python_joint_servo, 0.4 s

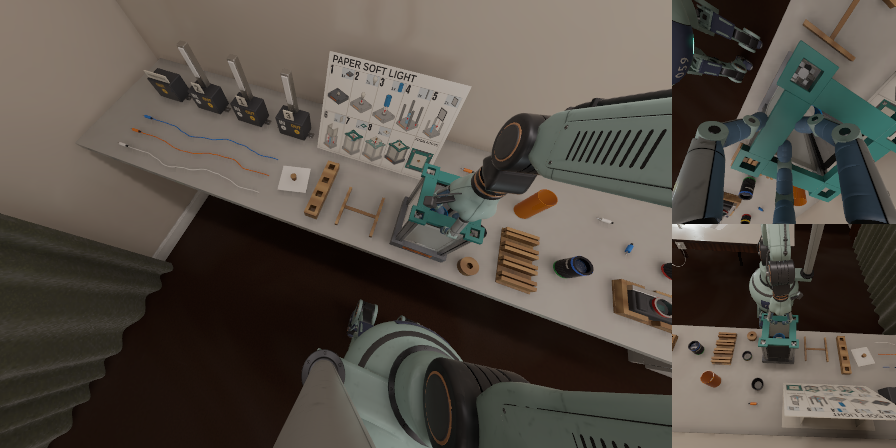R joints -11 -2 131 -3 43 12, 312 61 214, 1 0 -100, 100 2 1, 31, tips 0 -29 147, 18 11 145, -18 11 145. Torso joints 278. Base. Camera 24 231 702, 34 13 -93, 37 -93 0
arm.servo_j([-0.195, -0.029, 2.288, -0.045, 0.742, 0.211])
arm.gripper.move(0.031)
arm.move_thumb(0.000, -0.029, 0.147)
arm.move_index(0.018, 0.011, 0.145)
arm.move_middle(-0.018, 0.011, 0.145)
torso.move(0.278)
base.move(0.000, 0.000, 0.000)

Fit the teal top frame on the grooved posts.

arm.servo_j([-0.195, -0.009, 2.300, -0.048, 0.709, 0.213])
arm.gripper.move(0.016)
arm.move_thumb(0.000, -0.010, 0.140)
arm.move_index(0.016, -0.001, 0.142)
arm.move_middle(-0.017, 0.001, 0.142)
